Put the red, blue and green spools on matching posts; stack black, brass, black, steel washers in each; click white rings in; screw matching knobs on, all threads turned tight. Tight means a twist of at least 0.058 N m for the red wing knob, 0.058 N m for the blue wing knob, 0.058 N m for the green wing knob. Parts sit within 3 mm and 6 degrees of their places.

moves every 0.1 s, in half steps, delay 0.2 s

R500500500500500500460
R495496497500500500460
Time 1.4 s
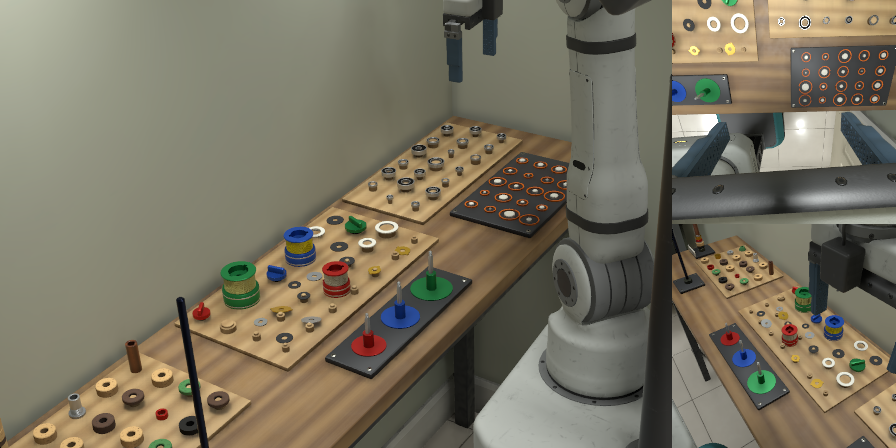C530 R542670667500600500553500585110e571605579

R489492492500500500460
R474500478500500500460
R458516467500500500460
R436538453500500500465
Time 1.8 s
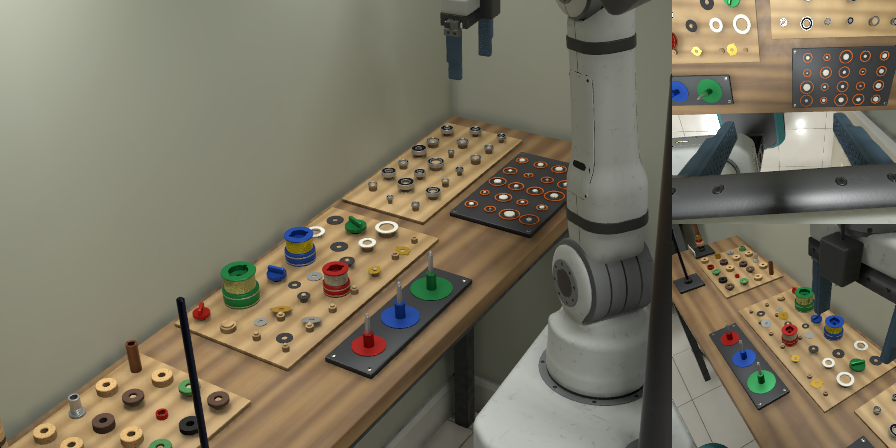C530 R540670665500600500553500585086e571605578

R423554444
R417566437
R415570436
R417574437
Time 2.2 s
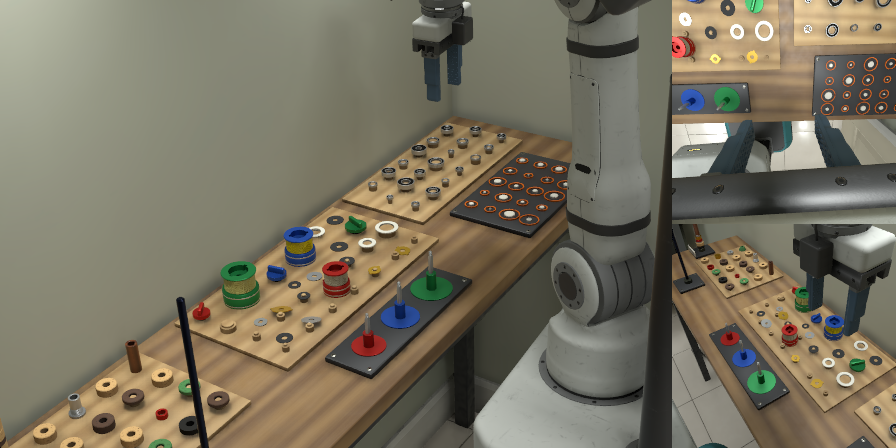C530 R526679655501600500553500584051e571605575

R416576439500500502500
R418578439
R420578439
R422582442
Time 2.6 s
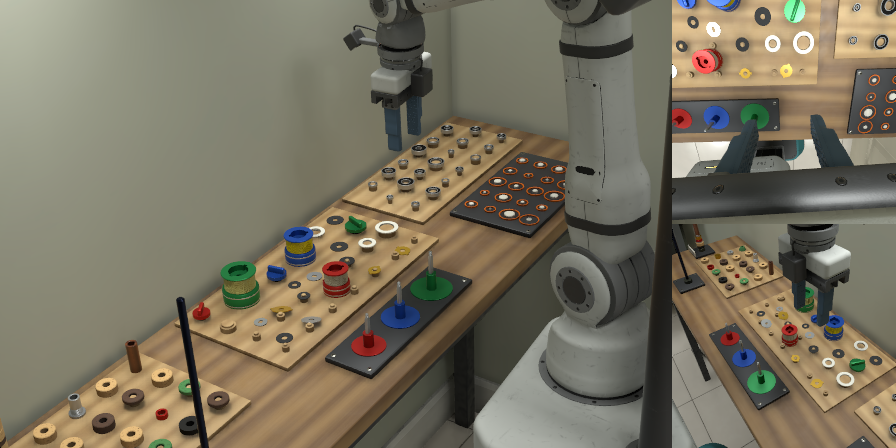C530 R509695642501600500553500585051e567605576

R422584442
R423584444
R429584447
R439578457
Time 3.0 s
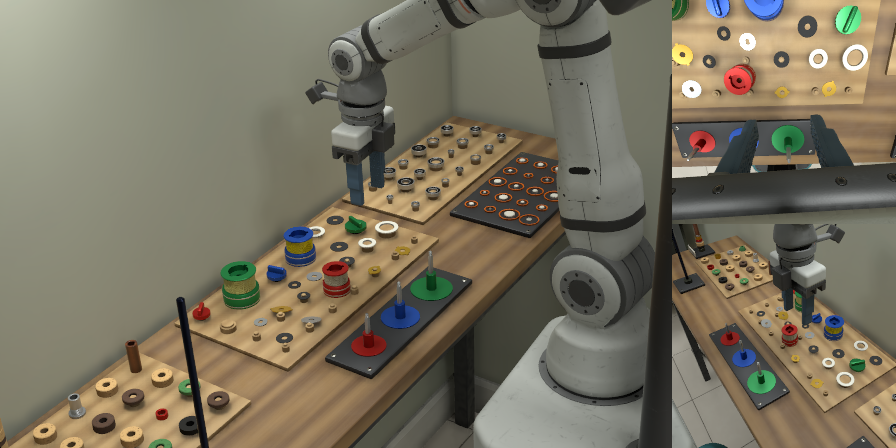C530 R494711630501600500553500585051e558607580

R454566466
R468546477
R482528486
R491514494
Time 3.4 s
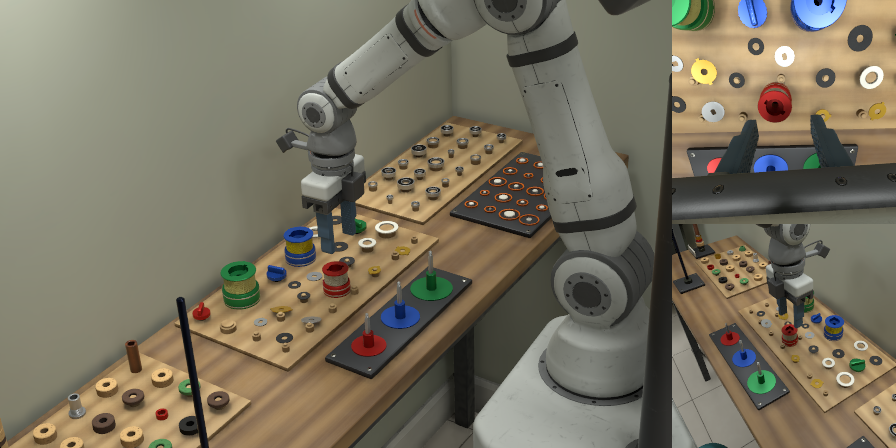C530 R484724623501600500554500584051e549609583

hold
hold
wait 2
R502512500
R502526500
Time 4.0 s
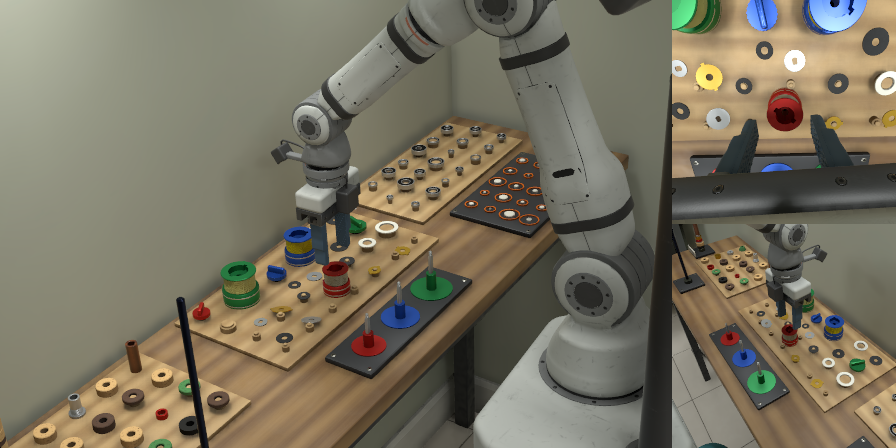C530 R483726622500600500553500585051e546611584

R502538500
R500540502
R500532500
R500518500
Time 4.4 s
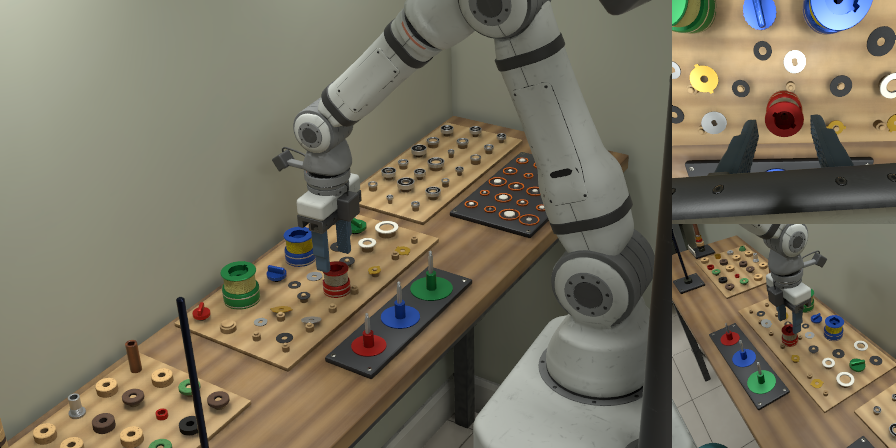C530 R483732622500600500553500585051e543612586

R500506500
hold
hold
R500500500500500500486
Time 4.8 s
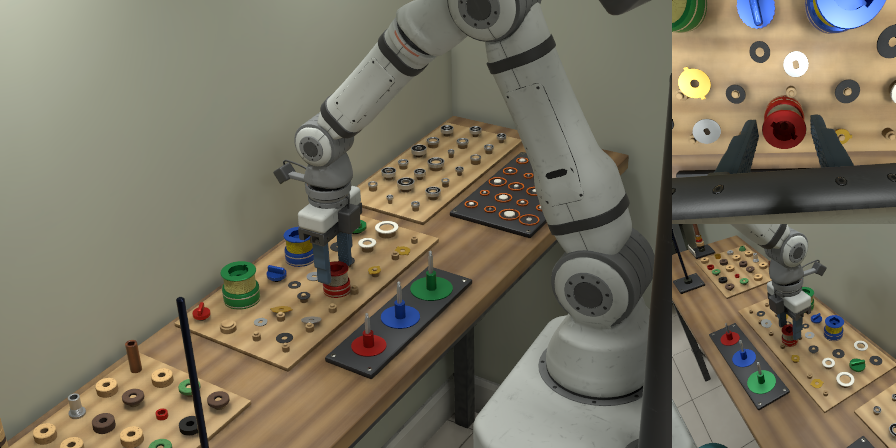C530 R483735622500600500553500585051e541613587

hold
hold
hold
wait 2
R502488500
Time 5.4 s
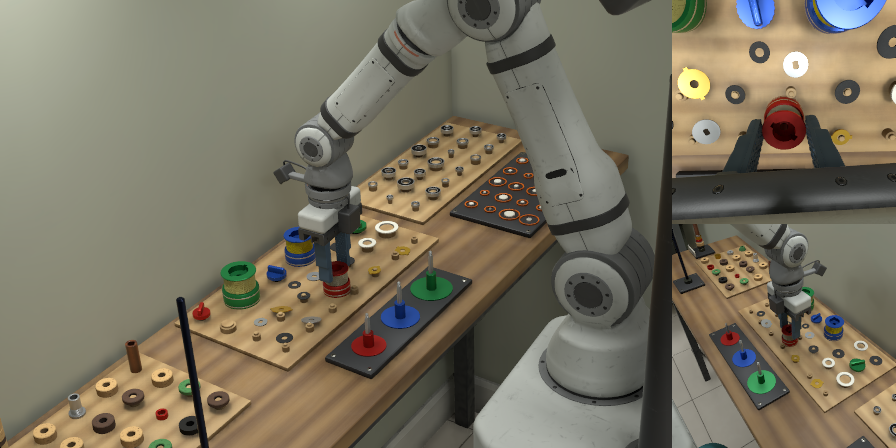C530 R483735622500600500553500585041e541613587

R502468500500500500495
R505446487502494502500
R509430465500482500500
R520428433500472500500
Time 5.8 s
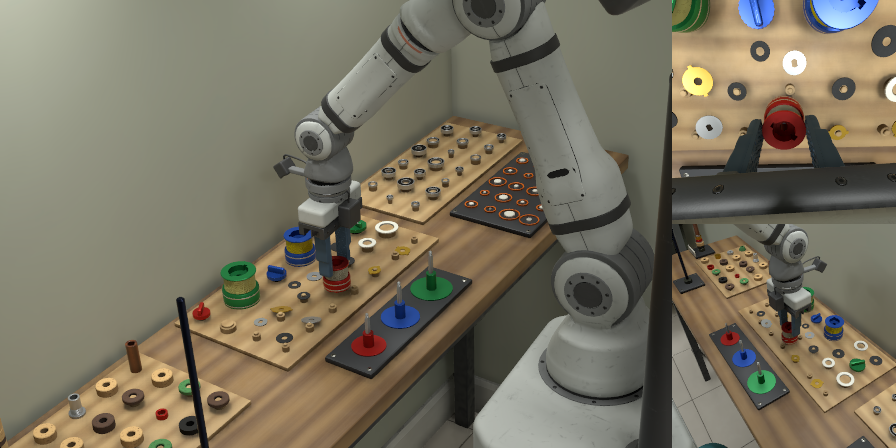C530 R483730622500600500553500585041e545611585

R527438403500466500500
R536458383500462500500
R537474375500460500500
R533488386498460500500
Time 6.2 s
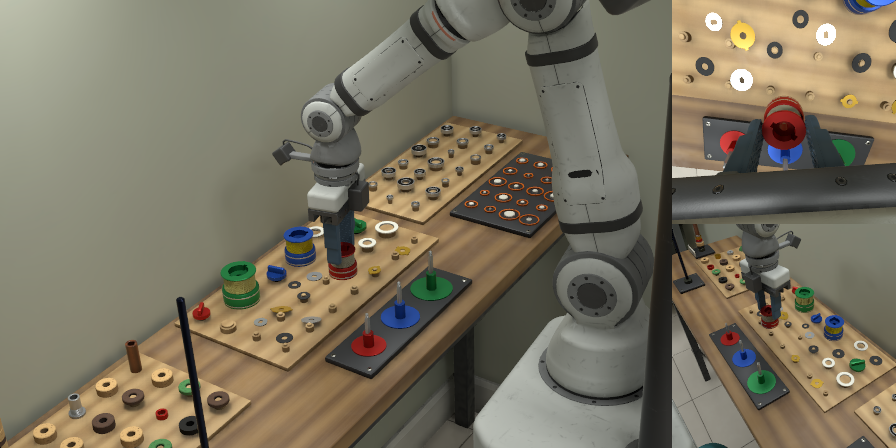C530 R487718608499600501536500593041e555607576

R527498407498460500500
R519506434498464498500
R512508460498468498500
R506506479500476500500
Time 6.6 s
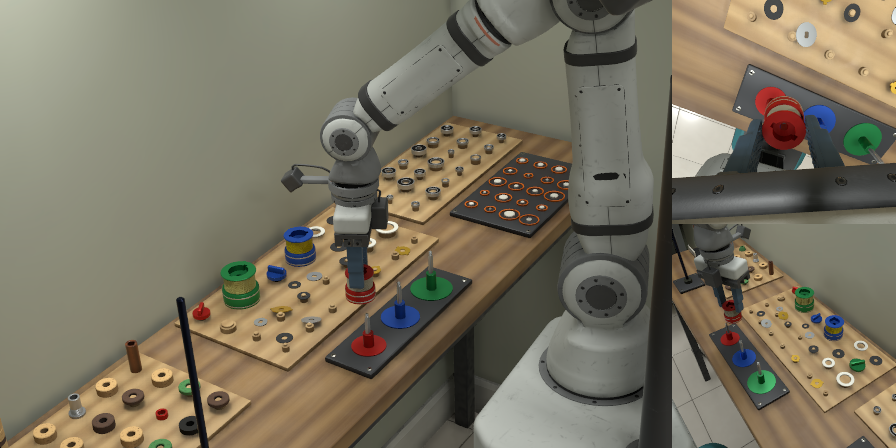C530 R493716587499600501509499600041e568605568

hold
R500500498500496500500
hold
hold
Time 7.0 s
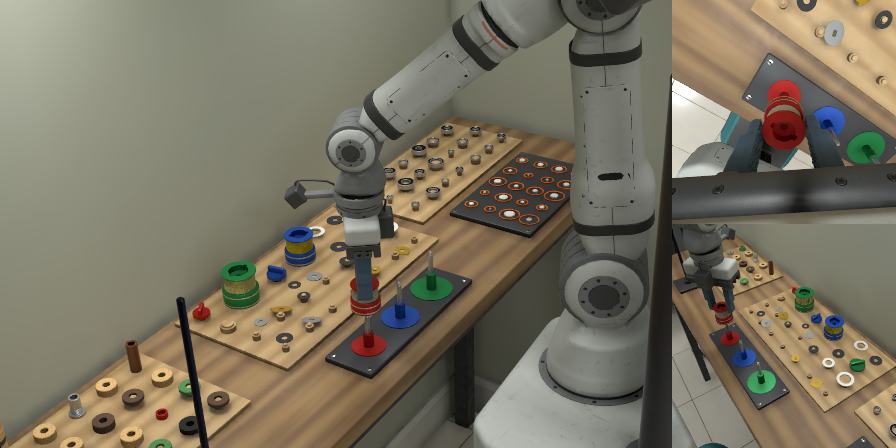C530 R495717583500600500495500600041e570605567

R500512502
R502526502
R502542500
R502550500
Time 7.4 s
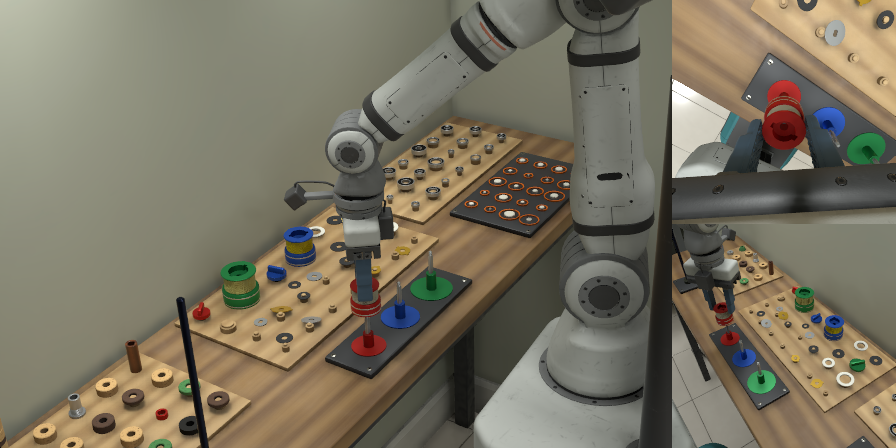C530 R495719583500600500495500600041e568605568

R500554500
R500552500
R500536500
R500520500
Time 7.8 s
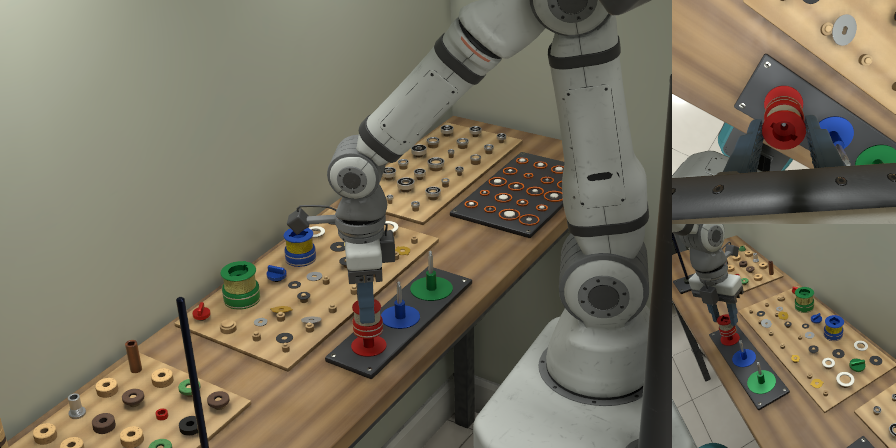C530 R495729583500600500495500600041e562605569

R500508500
hold
R500500500
hold
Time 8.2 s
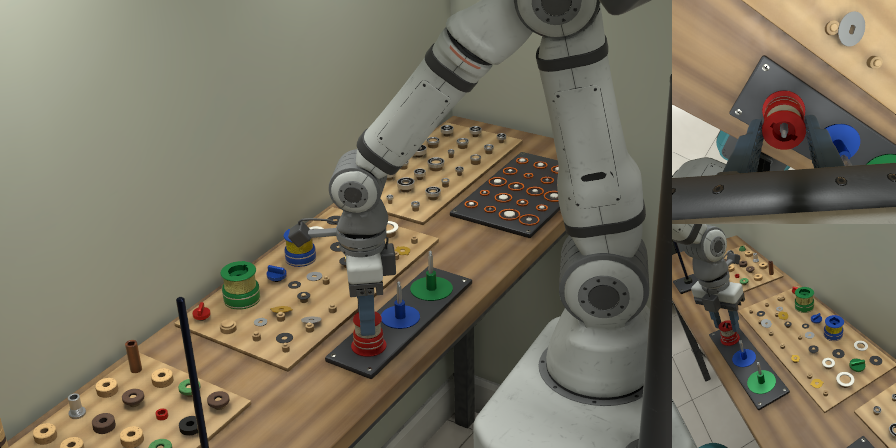C530 R495733583500600500495500600041e558606570

hold
R500500500500500500518
hold
hold
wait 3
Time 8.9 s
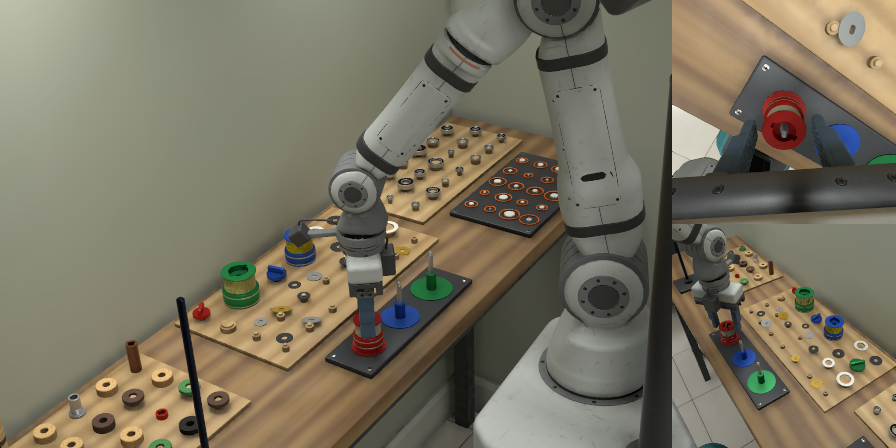C530 R495733583500600500495500600059e558606570

R500490500
R500472500
R495456515500504500500
R483452546500512500500
R466460579500522500500
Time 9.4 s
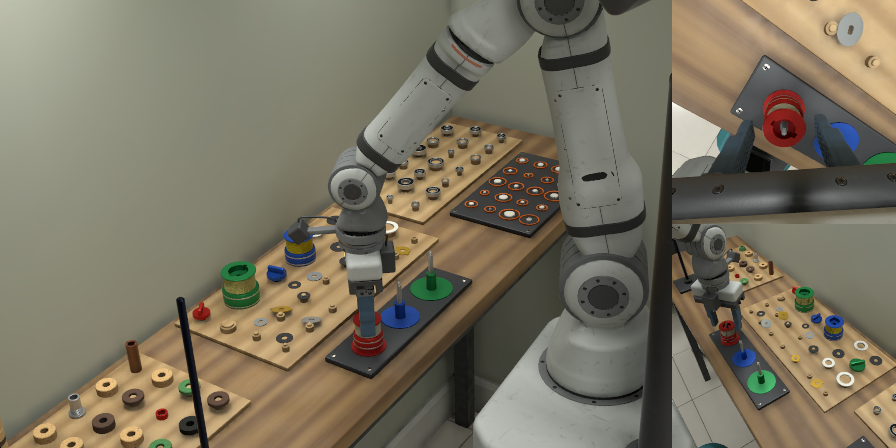C530 R495729583500600500495500600059e561606569

R455472605500526500500
R450484619500530500500
R448492626500532500500
R448500626500532500500
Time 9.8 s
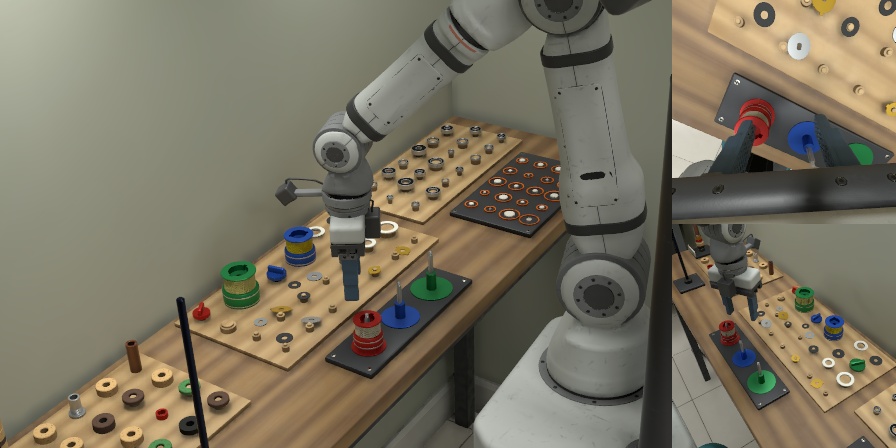C530 R488722600500600500510500600059e556607574

R448504626502532500500
R449506624502534500500
R450508620502534500500
R454512607502532500500
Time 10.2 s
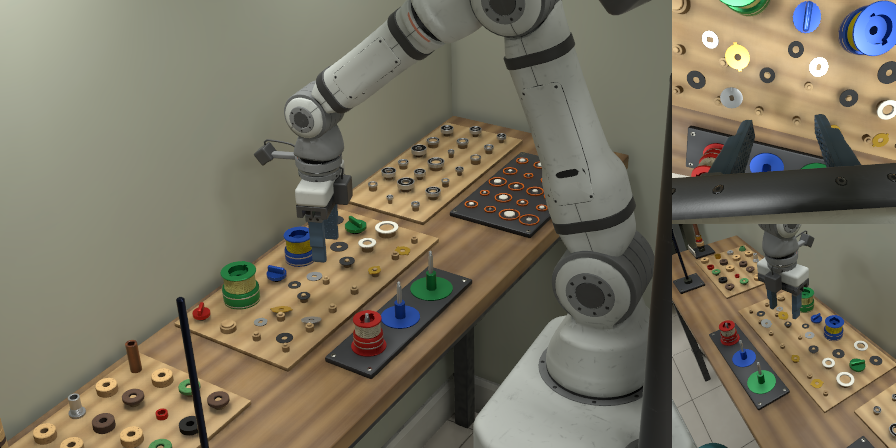C530 R478722625500600500532500595059e543612586

R462514586502530500500
R474510560502528500500
R484508538500526502500
R492504519500518502500
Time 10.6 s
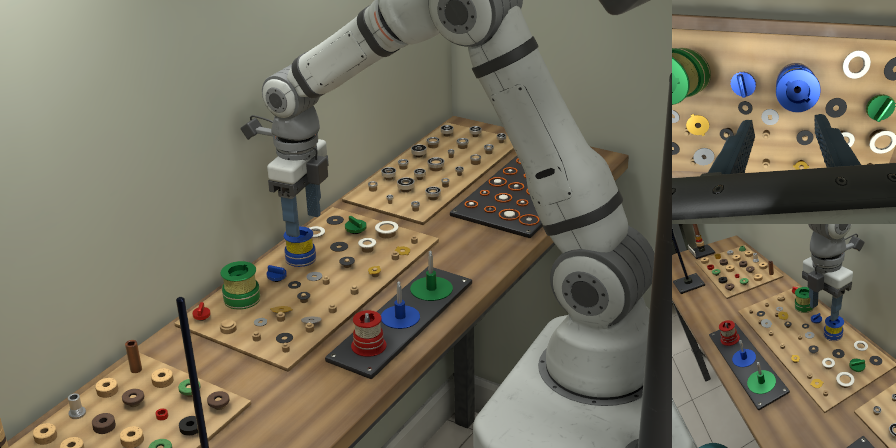C530 R469724645500600500552500586059e534619597

R496502507500510500500
R498498502502502500500
hold
hold
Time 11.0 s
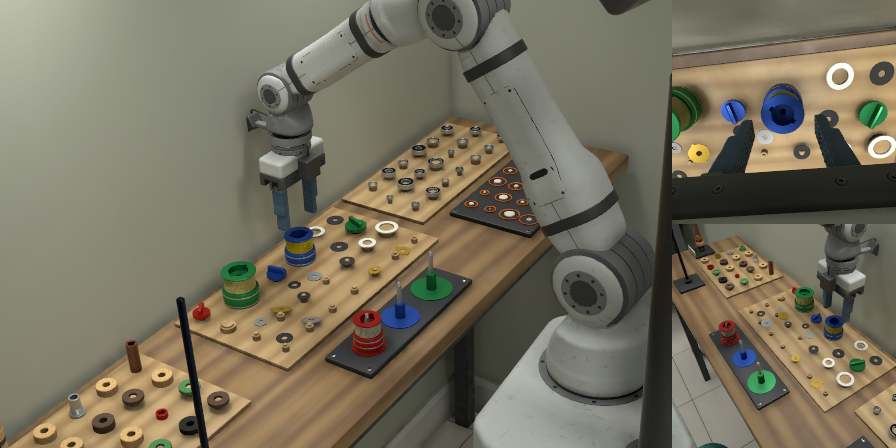C530 R468725648500600500561500579059e532620599

R500512498
R500526498
R500538498
R500540498
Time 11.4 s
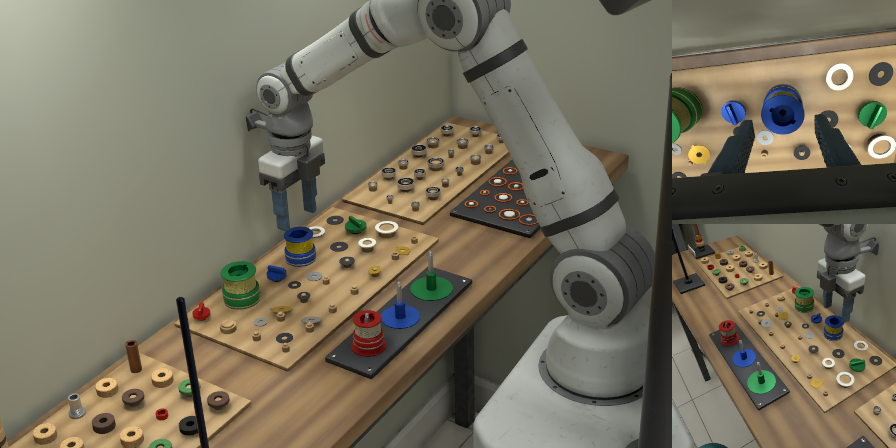C530 R468726648499600500561500580059e532621599

R500532498
R500518500
R500506500
hold
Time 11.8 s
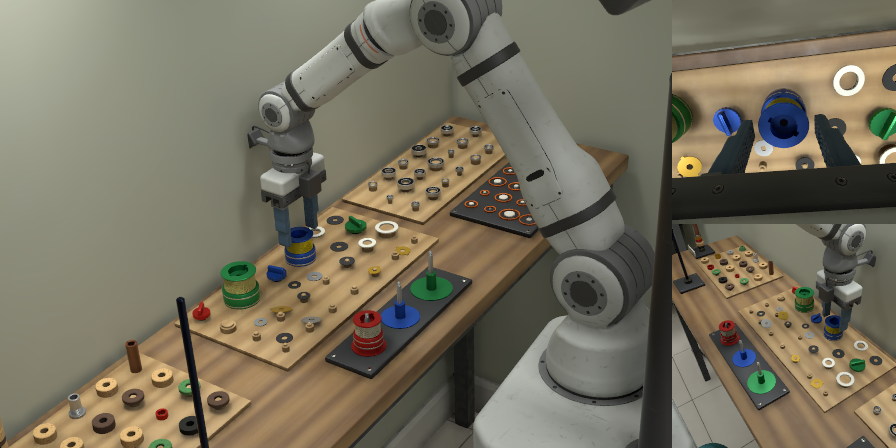C530 R468733648500600500561500580059e530622601

R500500500
hold
hold
R500500500500500500486
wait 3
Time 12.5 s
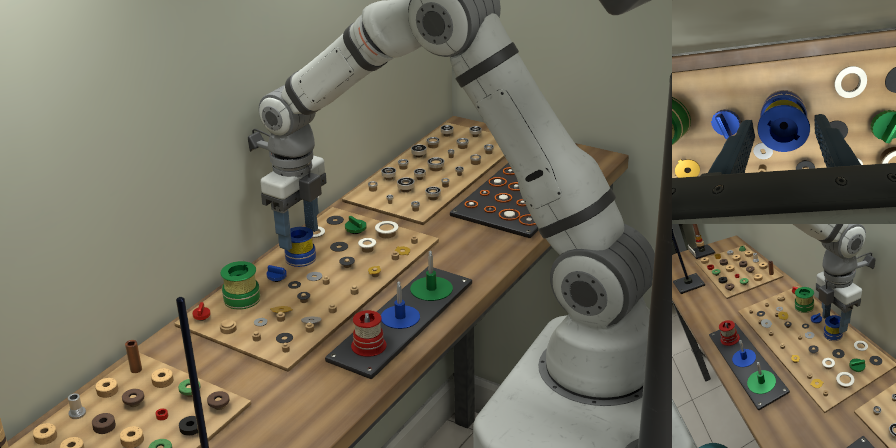C530 R468734648499600500561500580058e530623601

hold
hold
R500492500500500500495
R500480500
R505462493500496500500
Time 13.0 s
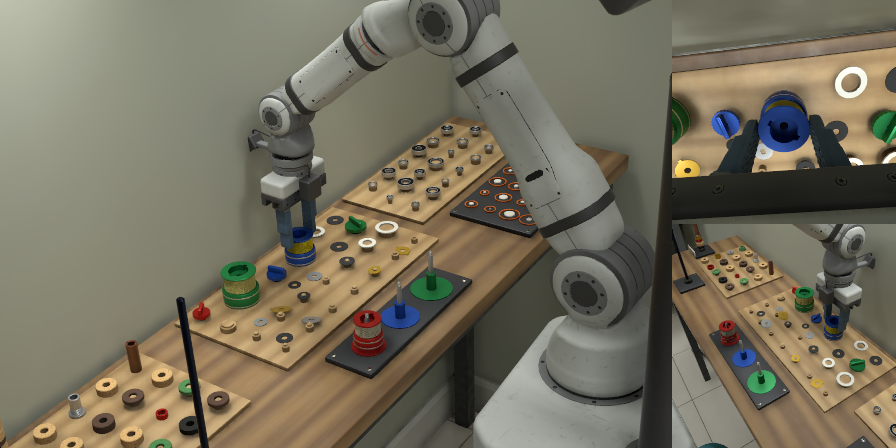C530 R468734648500600500561500580049e530622601

R516444483500488500500
R534434462500480500500
R556434436500476500500
R572444414500474500500
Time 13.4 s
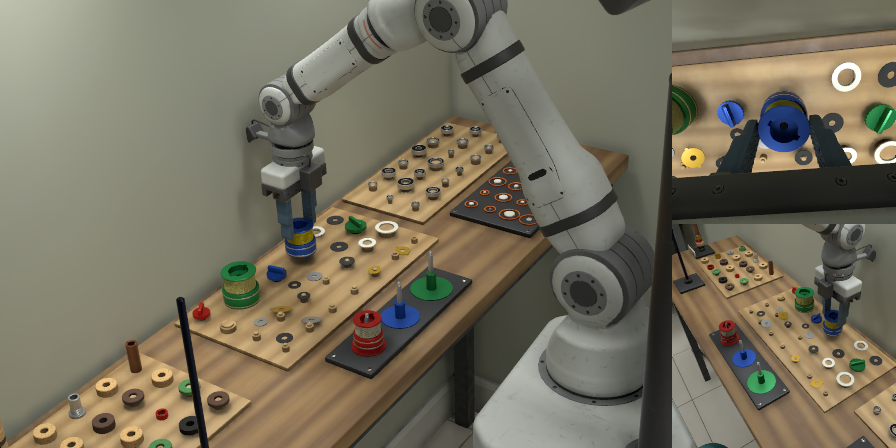C530 R470726646499600500556500583048e536618596

R580456404500472498500
R581470402498470498500
R583480400498470498500
R583488400498470500500
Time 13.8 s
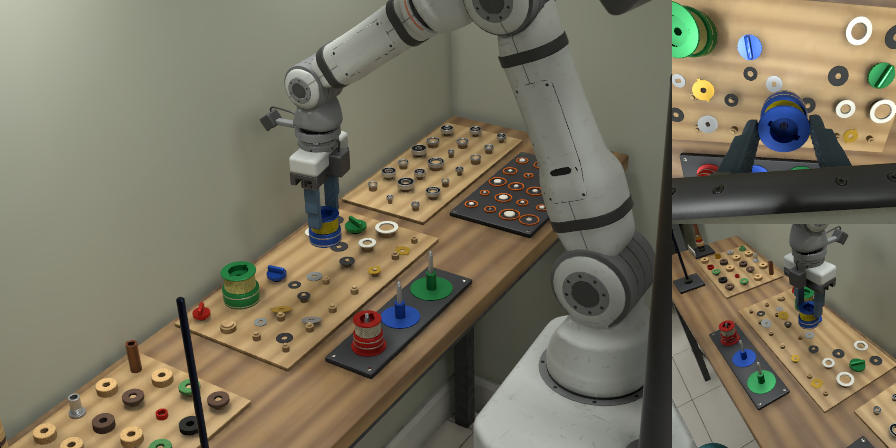C530 R482716631499600501542500591048e548610585

R581492402500470500500
R572498414500470500500
R559504430498470498500
R542508451498474498500
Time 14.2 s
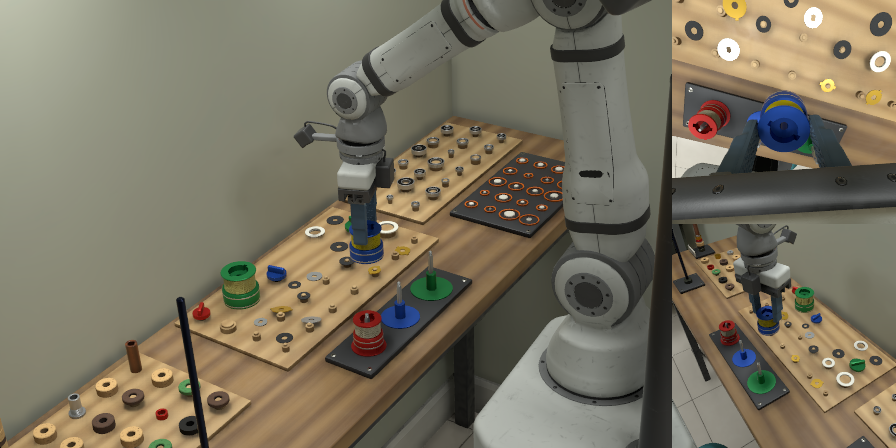C530 R500713610499600501520499598048e571605569

R525508468498476498500
R513504484500482500500
hold
hold
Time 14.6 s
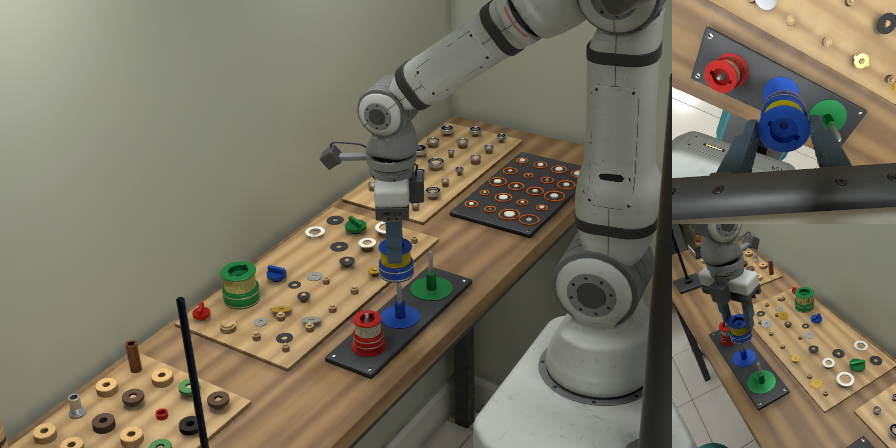C530 R507714601500600500502500600048e577605565

hold
R498514500
R496530499
R498546500
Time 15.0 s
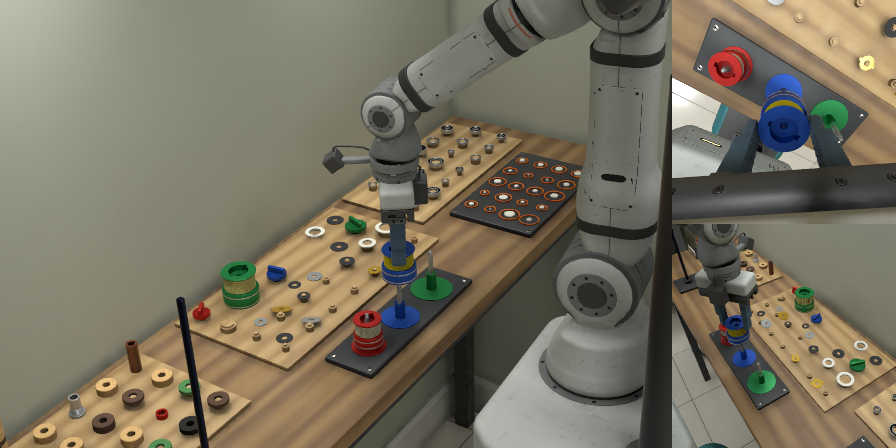C530 R508714600500600500500500600048e578605565

R498554500
R500558500
R500556500
R500542500
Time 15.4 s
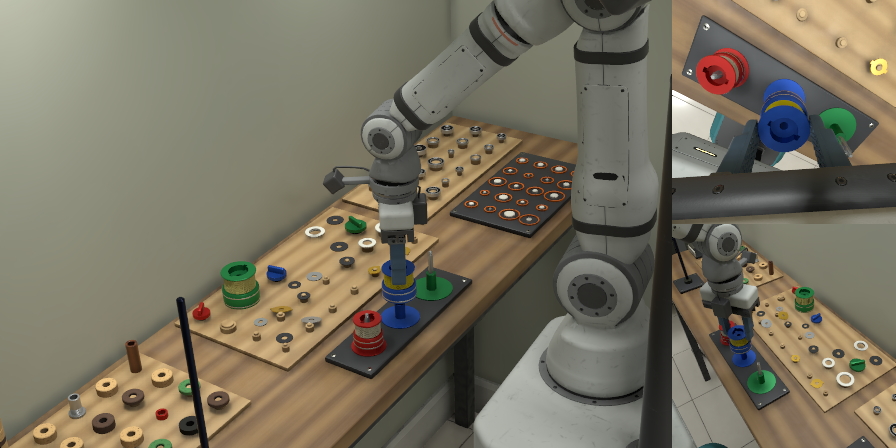C530 R507725600500600500500500600049e570605569

R500524500
R500508500
hold
hold
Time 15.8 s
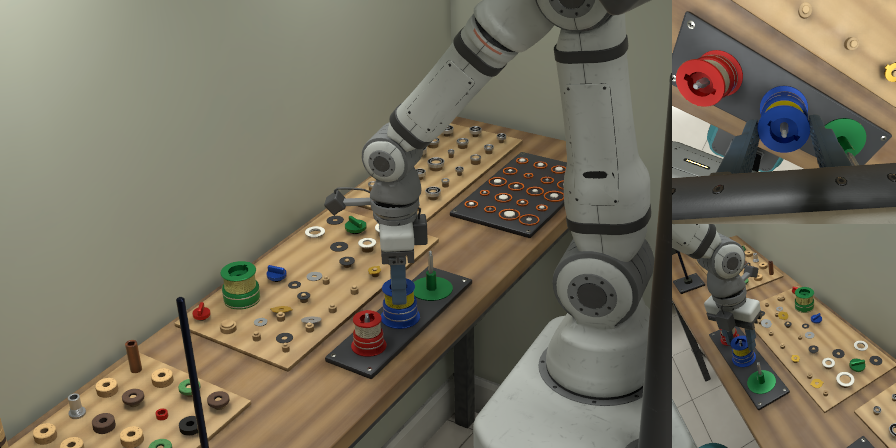C530 R507731600500600500500500600049e565605571

R500500500500500500517
hold
hold
hold
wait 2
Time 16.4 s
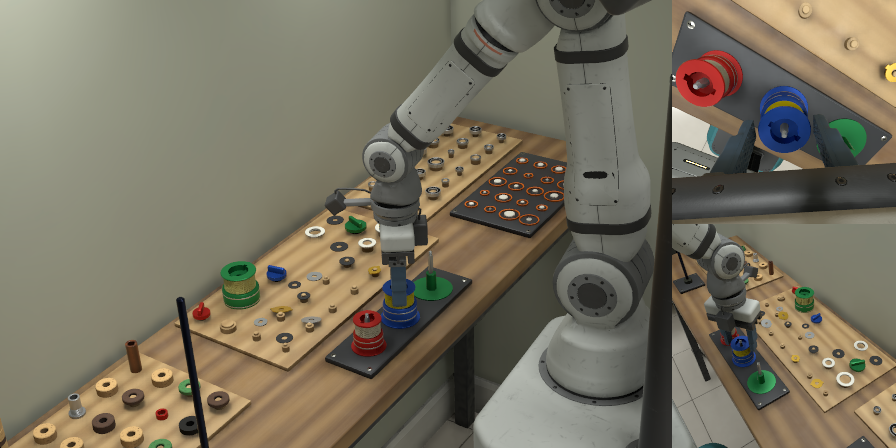C530 R507731600500600500500500600065e565605571

R500490500
R500474500
R487458504500502500500
R461452513500506500500
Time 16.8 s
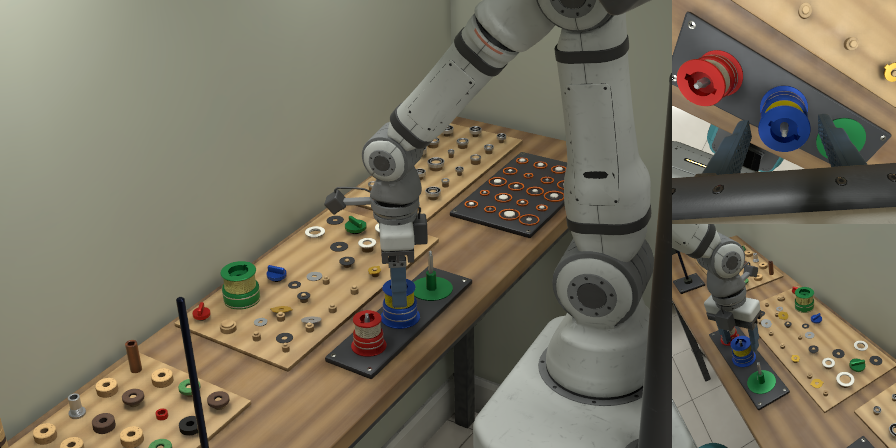C530 R507729600500600500500500600065e567605570

R426458524500512500500
R400472533498514500500
R385484536498516500500
R380492537500518500500
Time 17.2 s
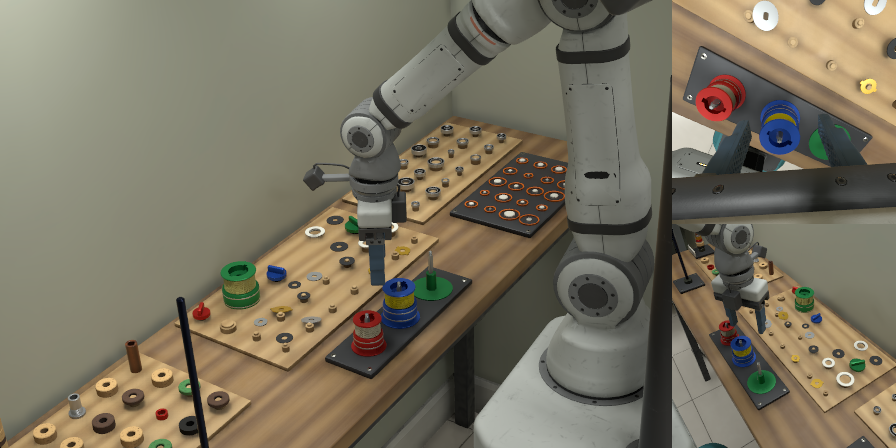C530 R497721603500600500506500600065e566605571

R378498537502518500500
R378502539500518500500
R380506539500518502500
R385508536500518502500
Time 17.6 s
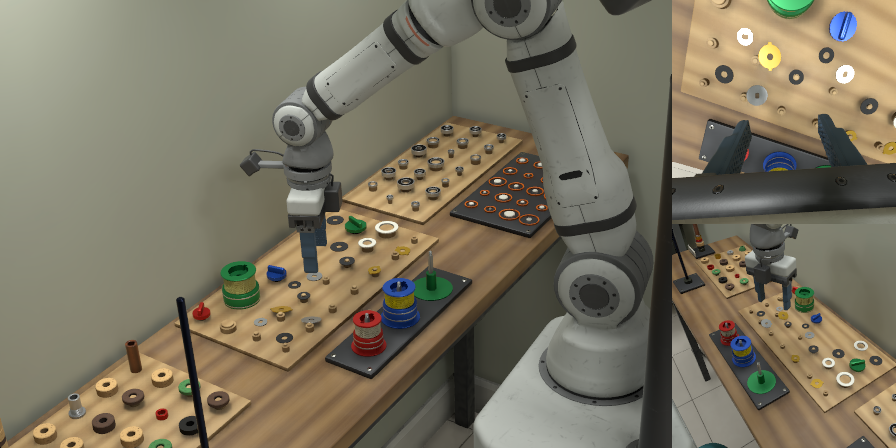C530 R470720612501600500519500598065e542611581

R398510531502518502500
R415512526500518502500
R441510519500516502500
R465506513500514502500
